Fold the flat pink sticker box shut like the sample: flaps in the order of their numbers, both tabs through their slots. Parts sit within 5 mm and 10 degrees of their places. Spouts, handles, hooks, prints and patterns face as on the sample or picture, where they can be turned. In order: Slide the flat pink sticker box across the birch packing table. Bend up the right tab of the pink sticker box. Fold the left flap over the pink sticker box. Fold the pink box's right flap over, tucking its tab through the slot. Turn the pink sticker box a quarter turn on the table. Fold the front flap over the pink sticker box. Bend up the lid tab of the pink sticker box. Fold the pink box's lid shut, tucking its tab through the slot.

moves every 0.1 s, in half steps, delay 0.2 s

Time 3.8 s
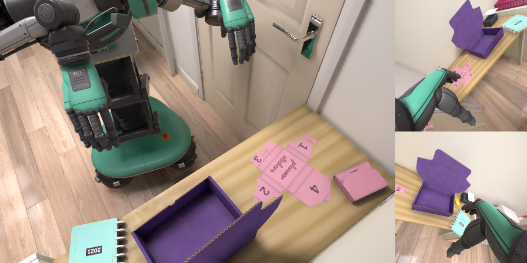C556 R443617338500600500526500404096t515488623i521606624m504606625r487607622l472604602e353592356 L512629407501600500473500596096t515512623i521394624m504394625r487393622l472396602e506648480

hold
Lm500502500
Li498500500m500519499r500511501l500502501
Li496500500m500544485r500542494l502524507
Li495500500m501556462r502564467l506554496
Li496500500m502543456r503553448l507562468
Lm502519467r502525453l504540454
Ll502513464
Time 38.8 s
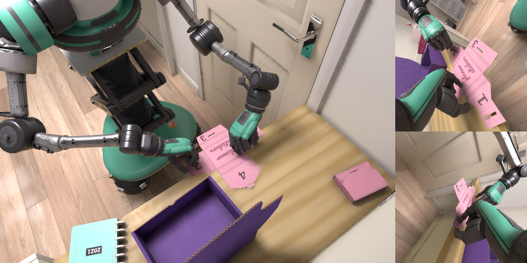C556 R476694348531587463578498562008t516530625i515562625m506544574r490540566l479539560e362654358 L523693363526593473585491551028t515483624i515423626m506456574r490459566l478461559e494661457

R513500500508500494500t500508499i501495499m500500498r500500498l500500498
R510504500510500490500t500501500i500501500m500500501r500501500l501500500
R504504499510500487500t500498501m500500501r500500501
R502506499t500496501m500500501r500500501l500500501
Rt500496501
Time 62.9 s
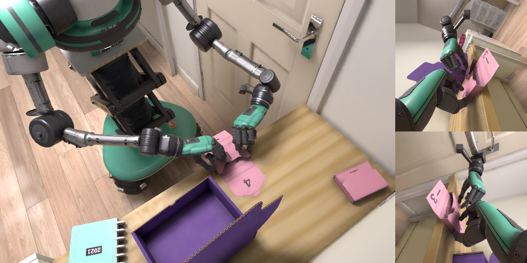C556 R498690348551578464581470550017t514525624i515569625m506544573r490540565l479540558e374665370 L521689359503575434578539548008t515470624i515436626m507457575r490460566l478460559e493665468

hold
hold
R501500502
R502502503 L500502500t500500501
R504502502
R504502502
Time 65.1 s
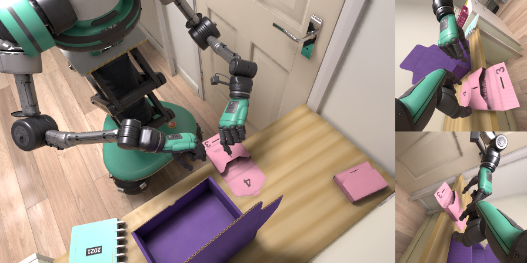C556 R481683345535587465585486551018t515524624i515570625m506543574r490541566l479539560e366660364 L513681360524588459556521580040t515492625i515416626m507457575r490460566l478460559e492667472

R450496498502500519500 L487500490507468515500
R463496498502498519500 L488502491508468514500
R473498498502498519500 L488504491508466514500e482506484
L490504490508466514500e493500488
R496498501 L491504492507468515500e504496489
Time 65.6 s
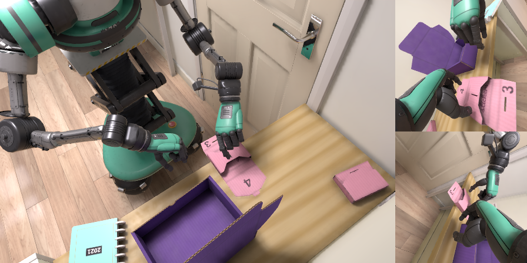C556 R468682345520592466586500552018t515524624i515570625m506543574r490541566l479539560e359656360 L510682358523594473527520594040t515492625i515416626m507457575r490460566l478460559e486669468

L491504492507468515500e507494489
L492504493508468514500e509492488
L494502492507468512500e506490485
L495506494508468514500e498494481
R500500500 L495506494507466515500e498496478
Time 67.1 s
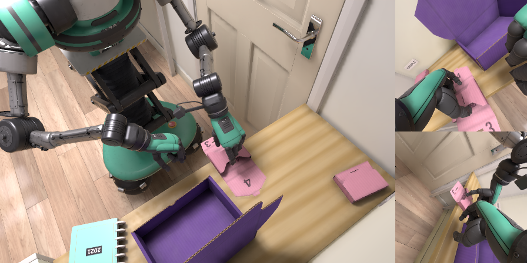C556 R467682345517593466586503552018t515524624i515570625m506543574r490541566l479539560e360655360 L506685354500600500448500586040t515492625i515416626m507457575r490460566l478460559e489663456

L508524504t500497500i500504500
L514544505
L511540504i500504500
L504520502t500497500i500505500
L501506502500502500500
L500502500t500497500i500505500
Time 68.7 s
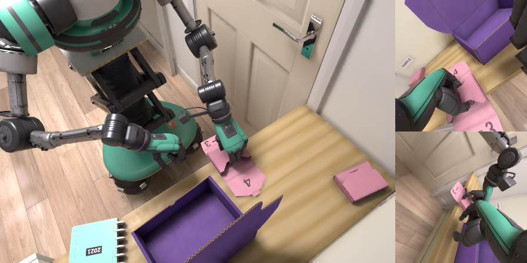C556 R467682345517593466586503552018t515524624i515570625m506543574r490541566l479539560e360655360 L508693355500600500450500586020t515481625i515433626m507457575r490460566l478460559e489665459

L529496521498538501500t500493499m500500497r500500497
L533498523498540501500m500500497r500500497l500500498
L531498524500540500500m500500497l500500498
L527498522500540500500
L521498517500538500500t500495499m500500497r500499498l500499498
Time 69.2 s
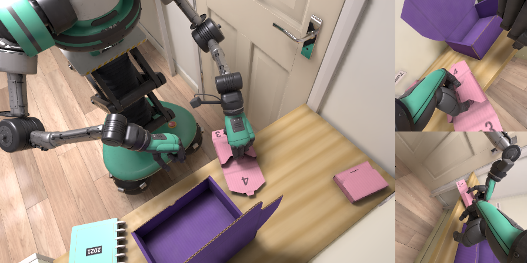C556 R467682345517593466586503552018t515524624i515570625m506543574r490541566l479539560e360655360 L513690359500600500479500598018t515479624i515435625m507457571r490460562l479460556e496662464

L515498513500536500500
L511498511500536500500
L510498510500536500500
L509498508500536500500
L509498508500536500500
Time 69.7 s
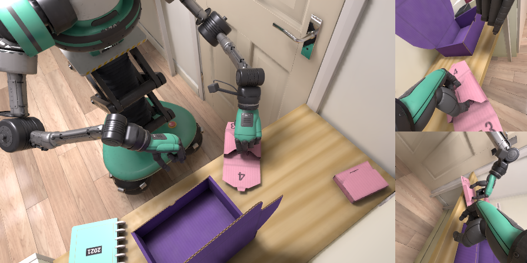C556 R467682345517593466586503552018t515524624i515570625m506543574r490541566l479539560e360655360 L518690363500600500510500599018t515479624i515435625m507456567r490459559l478459554e502658466

L508498507500534500500
L505498506500534500500
L504500505500536500500
L501500504500536500500
L498498501500536500500
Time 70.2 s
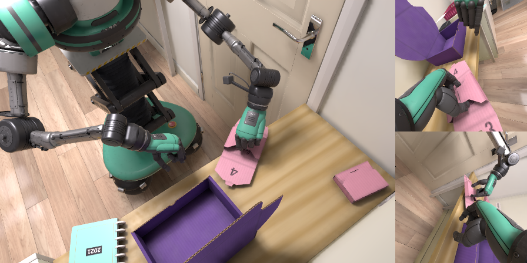C556 R467682345517593466586503552018t515524624i515570625m506543574r490541566l479539560e360655360 L521690365500600500544500590018t515479624i515435625m507456567r490459559l478459553e505653462

L496498498500538500500
L493500498500538500500
L489500496500538500500
L485500494500538500500
L483498491500538500500
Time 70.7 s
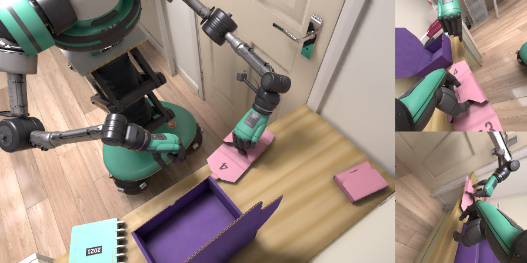C556 R467682345517593466586503552018t515524624i515570625m506543574r490541566l479539560e360655360 L520690365500600500572500570018t515479624i515435625m507456567r490459559l478459553e506648455

L483498491502538499500
L479498489502536499500
L467500480500526500500
L456502473500512500500
L451502470500506500500
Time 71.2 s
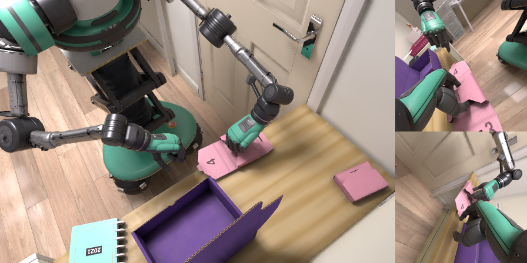C556 R467682345517593466586503552018t515524624i515570625m506543574r490541566l479539560e360655360 L516690363500600500591500542018t515479624i515435625m507456567r490459559l478459553e504642444

L451502467
L461506472500500497500
L471512479501494494500
L479514486502492493500
L484512490502494493500
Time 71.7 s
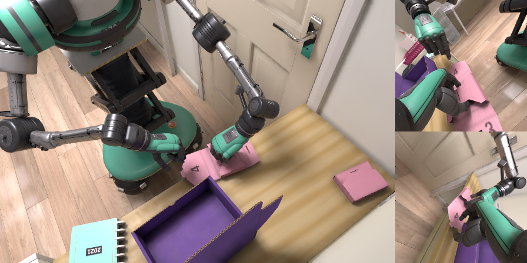C556 R467682345517593466586503552018t515524624i515570625m506543574r490541566l479539560e360655360 L504691355501600501593499535018t515479624i515435625m507456567r490459559l478459553e498641437

L492506493
hold
hold
L497502505500496500500
L493502511500492500500
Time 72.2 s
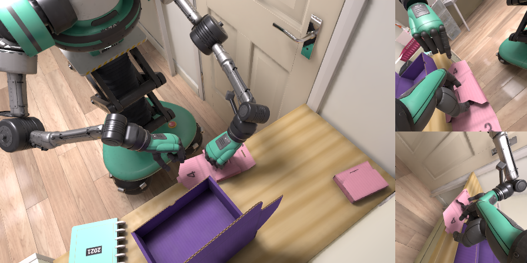C556 R467682345517593466586503552018t515524624i515570625m506543574r490541566l479539560e360655360 L501693353505600502592495539018t515480624i515436625m507457567r490459559l478459553e497642436

L493502511
hold
hold
hold
R504502499498500501500t500494500i500506500 Lt500497500i501502500
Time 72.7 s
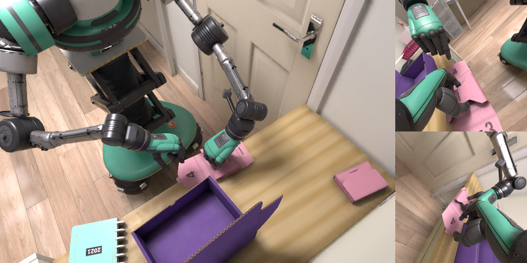C556 R467682345517593466586503552018t515524624i515570625m506543574r490541566l479539560e360655360 L500693354504600502590495542018t515480624i515436625m507457567r490459559l478459553e497645439

R508504497496500501500 L501500502t500499500i500500501
R512506496496498501500 Lt500501500i500499500
R513506495494498499500 Lt500501500i500498500
R516508495496498498500t500499500 Lt500502500i500497500
R516508495496498498500 L500498500t500503500i500497500
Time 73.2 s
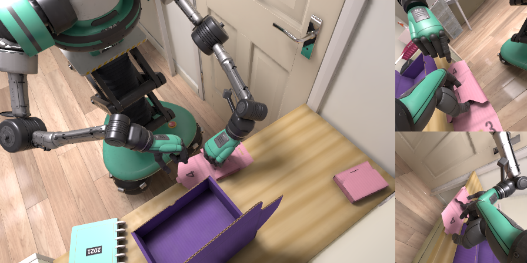C556 R468683344517592464585505552026t515518624i515576625m506543574r490541566l479539560e361655359 L500693355504600502590495542020t515481624i515435626m507457567r490459559l478459553e497645439

R516508495496498501500 Lt500509500i500486500m500500502r500500502l500500502
R515508493494498499500 L500496500t500512500i500479499m500500505r500502503l500501504
R512506496496498498500 Lt500508500i500484500m499500506r500502503
R507504499497498500500 Lt500502500m499500505r500502503l501502503
R504502499497498500500 Lt500498500i500501500r500500502l501501503
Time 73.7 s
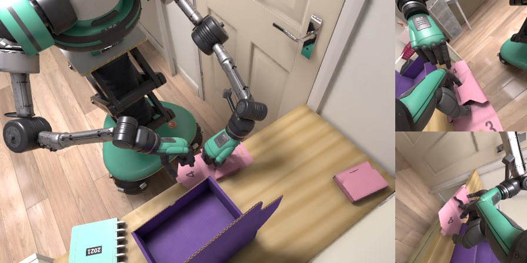C556 R473685342518590461584506553027t515518624i515576625m506543574r490541566l479539560e365656360 L500693355505600502590495542038t515491625i515418625m507457570r490460561l478460556e497645439

Li500502500m500500502r500500502l500500502
hold
Lr500499501
R498498501 Lr500499501
Le493506498
Lr500500501e481514492
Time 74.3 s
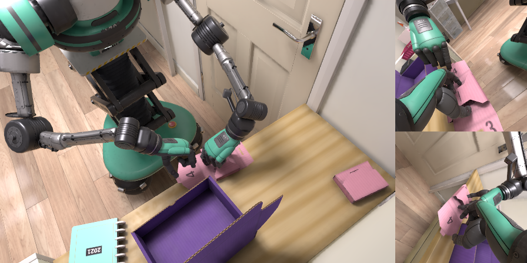C556 R473686342519590460584507554027t515518624i515576625m506543574r490541566l479539560e366656360 L500693355505600502590495542039t515490624i515416625m506457574r491460565l478461559e498645439

Le471518489
Le467518487
L500498500e468514485
Le468512485
hold
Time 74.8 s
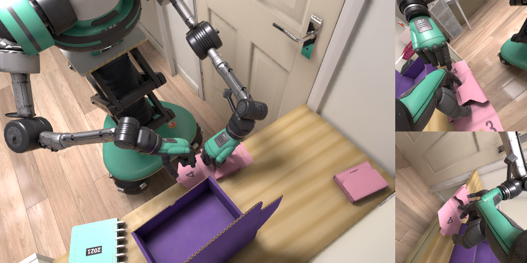C556 R473685342519590460584507554027t515518624i515576625m506543574r490541566l479539560e365656360 L500693355504600502590495542039t515490624i515416625m506457574r491460566l478461559e493648438

hold
hold
L500478500498498501500
L500458503497498505500e513496507
L504450505e523490510
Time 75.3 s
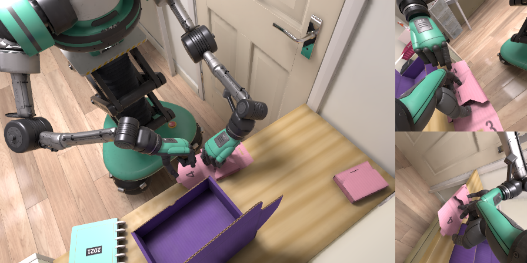C556 R473685342519590460584507554027t515518624i515576625m506543574r490541566l479539560e365656360 L500692355504600502590495542039t515490624i515416625m506457574r491460566l478461559e488649436

R501500502 L509456511498500501500e528492516
R511502501 L512472521490500497500e528512536
R521502501500498497500 L515486532479500493500e529532563
R535502503499496496500 L520496548475500491500e534538585
R543506507498496494500 L523498558475500491500e531538595
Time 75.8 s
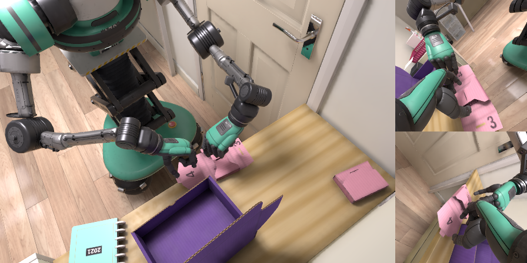C556 R475686342519590460584507554027t515518624i515576625m506543574r490541566l479539560e366656360 L502682357504600496590498543039t515490624i515416625m506457574r491460566l478461559e494649440

R543510507 L526498563475500491500
R536516507499498496500 L532502567474500490500
R525526506501498494500 L538510574475494487500
R515540506501500494500 L543522578473484485500
R508536504 L541532572470480485500
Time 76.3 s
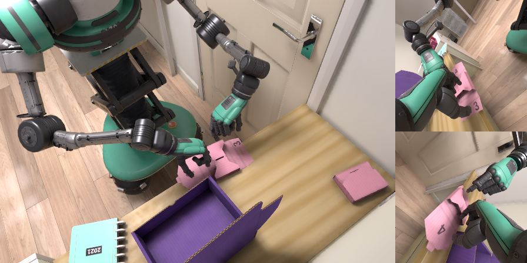C556 R485689343524588460582504557027t515518624i515576625m506543574r490541566l479539560e374657361 L510682372514595473590499544039t515490624i515416625m506457574r491460566l478461559e500659464

R504524502 L535538561470482485500
R501514502 L522540538476486486500
R498514501 L511540517483490488500
R499512498501500502500i500502501 L504536505486492488500
R499512498 L501530502487492490500
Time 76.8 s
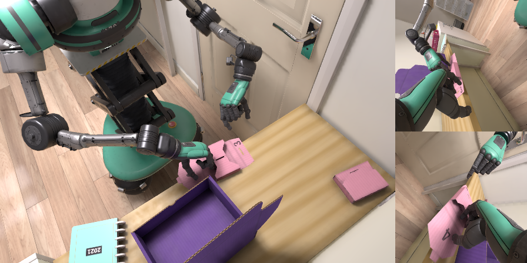C556 R487695344526588460583501556027t514518624i515575625m506543574r490541566l479539560e375659363 L518690386531583455583500556039t515490624i515416625m506457574r491460566l478461559e493666492

L501518502491494492500
Ri501503501
Rt502500500 L502502499500500500500
hold
Ri501504500
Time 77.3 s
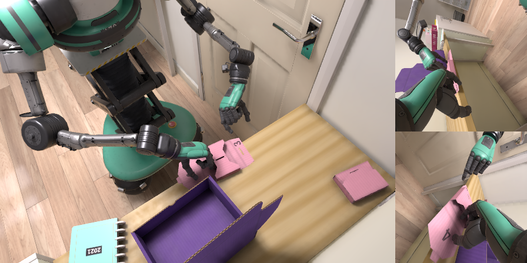C556 R487695344526588460582501557027t514517624i514575625m506543574r490541566l479539560e375659363 L519695387539577450580499560039t515490624i515416625m506457574r491460566l478461559e487669498

hold
Ri501505501
L500500497
hold
Ri501505501
Rt502500501
Ri501506501
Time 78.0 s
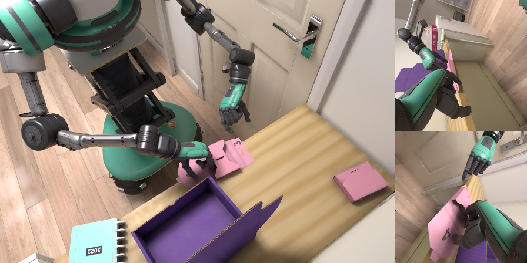C556 R487694344527588460582500557027t515517624i515575625m506543574r490541566l479539560e375659363 L519695386538578450580499560039t515490624i515416625m506457574r491460566l478461559e488669497

hold
Ri501506500 L501506494499500498500t500495500i500505500
R500516500t502499500 L497514487496498498500t500490500i500511500
Ri501507500 L495522481495496497500t500489500i500512500
L496524472495496497500t500490500i500511500e479514483
R500518500t502499500 L502518463495496497500t500492500i500505500
L509512453t500497500i500504500
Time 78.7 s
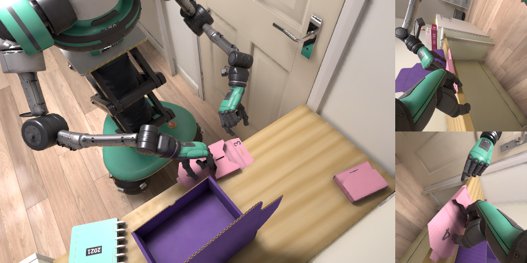C556 R487694344526588460583501556027t515518625i515576625m506543574r490541566l479539560e375659363 L518698384540576449579500561026t515482625i515425626m506457574r491460566l478461559e486670496

L512496460497500502500t501500500i500501500
L510476477491500512500t500500499i500503500m500500499
L504460489485502520500t500498500i499499500m500499500
Rt502498500 L498452491484506525500t500498500
L489452486485508530500m500500501
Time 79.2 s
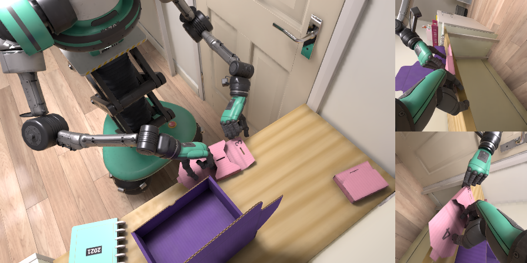C556 R487694344526588460583501556027t515518624i514577625m506543574r490541566l479539560e375659363 L520698376539574446578504562016t515477624i516433625m506457574r491460566l478461559e486671489

Rt502497500 L476454478486508531500i499497500
L463466473492506529500i499497500
R497516502i502505501 L461480470500504526500i499497500
L465494471507498522500
Ri502504501 L472502477516492520500
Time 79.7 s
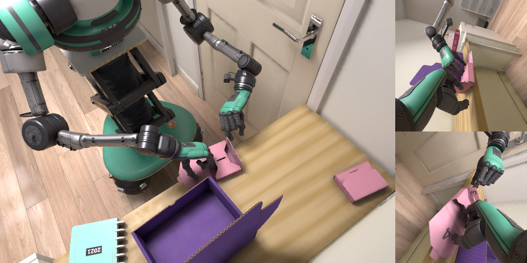C556 R487695344526588460583501556028t515518624i514577625m506543574r490541566l479539560e375659363 L515688372520574436578528556015t515475624i515433625m506457575r491460566l478461559e486671485

Rt502498501 L483506472520488520500
Ri503504501 L500508457523484520500i499496501
L515506448522480521500i499496501
L521504443520478525500
Ri503503500 L524504446515478526500
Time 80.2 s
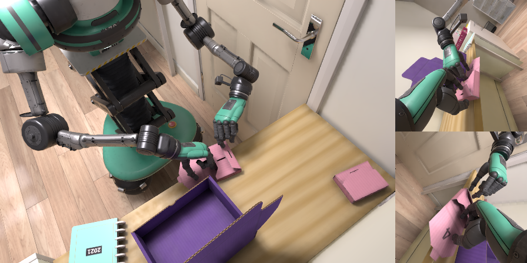C556 R487694344527588460583501556028t515518624i515577626m506543574r490541566l479539560e375659363 L508687364507584447566536566015t515475624i515432625m506457575r491460566l478461559e487670476

Rt502497501 L523506449514478525500i500499500
Ri502502500 L522510463515478519500e514480463
L514516479518480514500e518482481
Rt503497500 L509516493517484509500i501500500
L510512500512488509500i501501500
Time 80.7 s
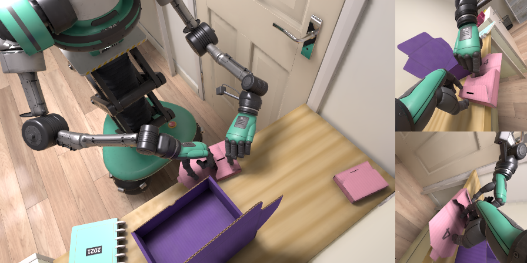C556 R487694344527588460583501556028t515518625i516578625m506543574r490541566l479539560e375659363 L513689351497592461544537582016t515475624i514430626m506457575r491460566l478461559e490665462

Ri502501500 L510508503505492506500i500502500
Rt503497500 Li500503500
Li500504500
Rt502499500i501500500 Li500505500
Rt501501500i500499500m500500499r500500499l500500499 Li500506499
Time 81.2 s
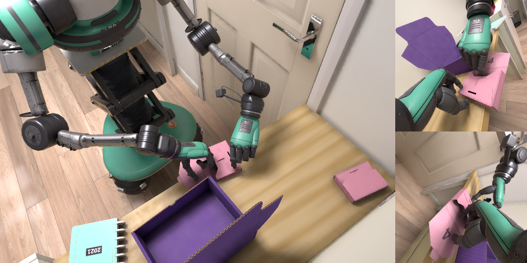C556 R487694344527588460583501556028t515517624i515578625m506543574r490541566l479539560e375659363 L515690351494595468533532589017t515475624i515428626m506457575r491460566l478461559e492664461

L503508500
Rt501501500m500500498r500500498 L503510500i500506499
Rl500500499 L506512501i500507499
L508512504
L509512505i500507498
Li500508498
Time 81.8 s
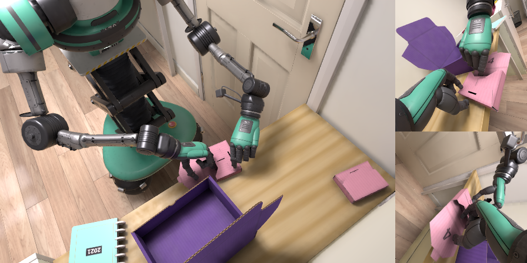C556 R487695344527588460583501556028t513518624i514578625m506544573r490541565l479539559e375659363 L515690351493594468533533589017t515475624i515429626m506457575r491460566l478461559e492664460

hold
Li501509499
hold
R496506498 L503512500i501510498
R492490496 L500512500
R479478493500500500500 Li501510498
R460476488502500493500 L500514503
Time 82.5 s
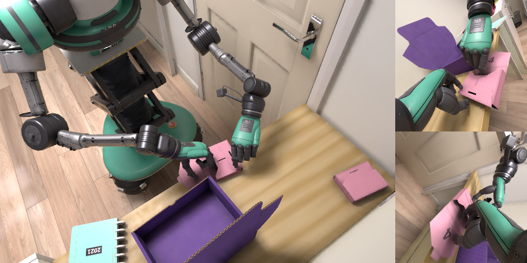C556 R487695344527588460583501556028t513518624i514578625m506543572r490541564l478539558e375659363 L515690351493594467533533588016t515475624i514429626m506457575r491460566l478461559e492664461

R440488488504498489500t500501500i500499500
R443496489503498490500t500504500i500496500m500500502r500500502l500500501
R468500495t500510500i500490500 Li502509498
Rt500511500i500489500
Rt500501500i500497500 L501514504
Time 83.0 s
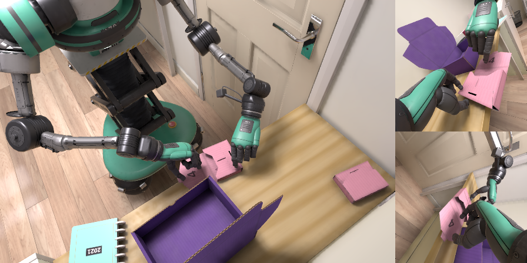C556 R476691342532587462582495557025t515519624i515576625m506543573r490541565l478539558e362658362 L515690351494594467533533589015t515475624i514431625m506457575r491460566l478461559e492664461

R502500499500500500500t500500499i500499500m500500499r500500499l501500500 L502500499500500500500
R500500500t500500499i500499500l501500499 Li501509499
Rt500502500i500498500 L500502500i501508499
Rm500500499r500500499 Li500504500
hold
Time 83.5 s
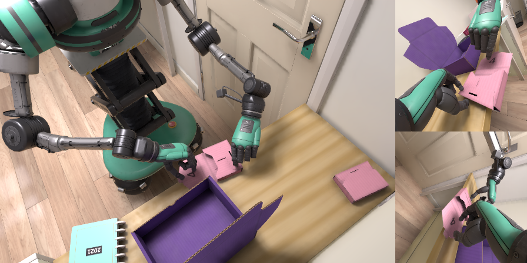C556 R475691342532587462582495557015t515526624i515568625m507543573r490541566l479539559e361658363 L515690351493594467532534588013t515475624i516436624m506457575r491460566l478461559e492664461

Li500503499
Rt500502500i500497500m500500502r500500501l500500501 Li500502499
Rt500501500i500499500m500500501
R497500500r499500500 Li501500500
R472504497504500492500m500500501r500500501 L501512507502502499500i500499500
R443508492509500483500i500499500m499500500r500499500 L500520510504504499500i500498500
R441512496511500479500m500500499r500500499l500500499 L499522508i500498500
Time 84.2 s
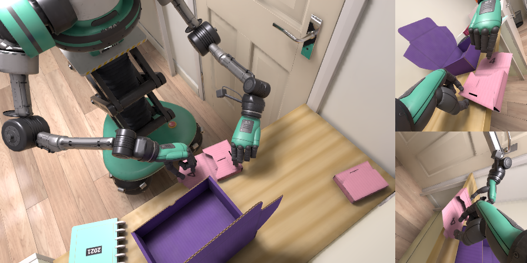C556 R475691342532587462582495557011t515528624i516565625m507543574r490541566l479539559e361658363 L515690351493594467532533589013t515475624i516436625m506457575r491460566l478461559e492664461

R458514502511500479500
R475520514513498475500m500500501r500500501l500500501
R480522523515496470500t500501500m500500501r500500501l500500501
R487516515511498479500m499500500r500500499l501500500 Li500502501
R495508504m500500499r500500499l500500499 L497518502
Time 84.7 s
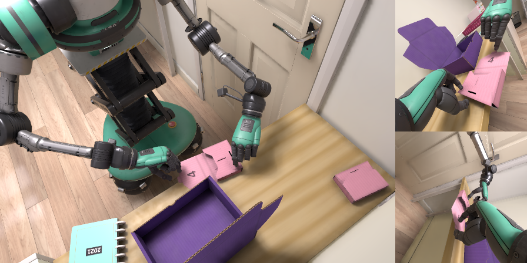C556 R464693343548582470579474556010t515528624i516564625m507543573r490540565l479539559e344658367 L516691352493594467533533588015t515475624i515431625m506457575r491460566l478461559e492664461

Rm500500501r500500501l501500500
R503502500500498500500i500499500m500501500r500500501
Rm500500499r500500499l500501500
Rl500500499 Li501503500
Rt500501500m500500501r500500501l500500501
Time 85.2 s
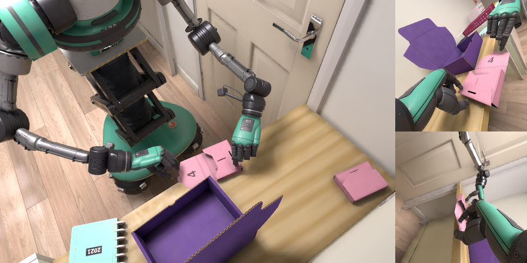C556 R463695346556579474575464556009t515529624i516564625m506543574r490540566l479539559e341659371 L516690352493594467533534588015t515475624i515431626m506457575r491460566l478461559e492664461

Rm500500501r500500501l500500501
R500502497i500499500r500501500l501500500
R502502496m500500499r500500499l500500499
Ri499500500m500500501r500500501l500499500
R502502499r500500501l500500501
Rm500500501
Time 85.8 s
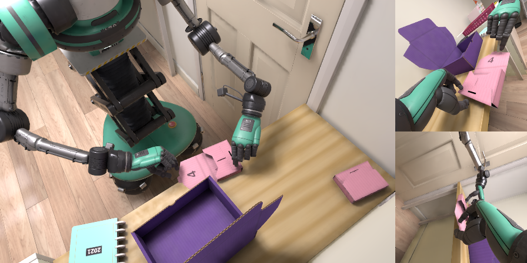C556 R463695345557578475575464556008t515530624i516563625m506543573r490540565l479539559e341659371 L516690352493594467533534588015t515475624i515431626m506457575r491460566l478461559e492664461

hold
R502502499503500495500
R500506497508502481500 L498518501i502504500
R501510494512504470500
R501512494514504466500 L498516501
R502512493514502466500 L498516501i501504499
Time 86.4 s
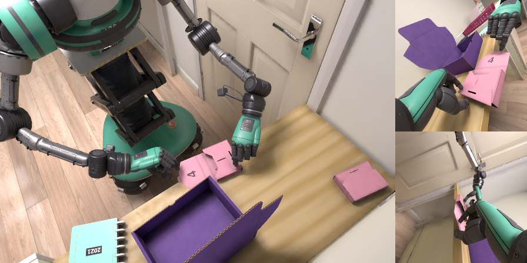C556 R463695346561576476573459555008t515530624i515563625m506543574r490541566l479539560e341661373 L516690352493594467533534588016t515475624i515431626m506457575r491460566l478461559e492664461

R505512493514502466500
R512510493507504474500
R523506494494506492500 Li501505499
R526500495486506508500
R519498498484502515500
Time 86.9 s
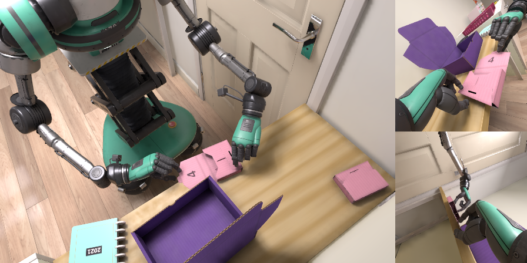C556 R465697344580557481558433547008t515530624i515563625m506543574r490541566l479539560e348671388 L516690352493594467533533588016t515475624i515431625m506457575r491460566l478461559e492664461

R507498499484500518500 Li500505499
R504496502485500520500e478474459
R504494505487498523500
R505492503488496527500 Li501505500
R507492502489494531500
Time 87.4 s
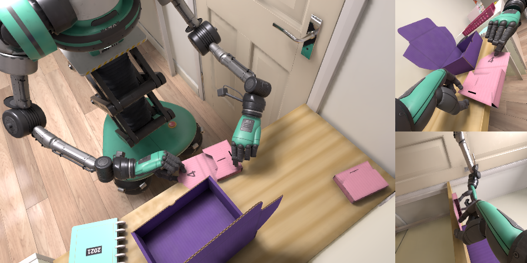C556 R468697344572563472566448554008t515530624i515563625m506543574r490541566l479539560e347668382 L516690352493594467533533588015t515475624i515431625m506457575r491460566l478461559e492664461

R507492502489494534500
R508494501490496536500
R508494501491496535500
R507494499491498535500t498502500
R509494498493498533500 Li501506499
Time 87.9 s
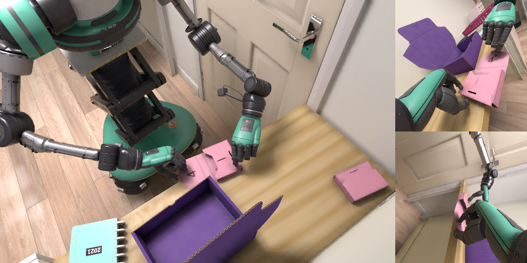C556 R469696344551579467576477561009t516529625i515563625m506543574r490541566l479539560e347658367 L516690352493594467533533588015t515475624i515431626m506457575r491460566l478461559e492664461

R512494499495500529500t498503500
R516496498496500524500i500499500
R518496496498500517500t498503499
R518496496503500510500
R516498498506500501500
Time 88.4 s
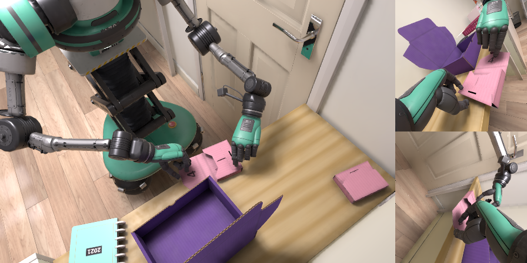C556 R471694344530588463578500563008t516530625i515563625m506543574r490541566l479539560e357656361 L516690352493594467533533588015t515475624i515432625m506457575r491460566l478461559e492664461

R514500499506500495500
R510502497508500491500
R506504498510500490500
R503506498510500490500
R502506499
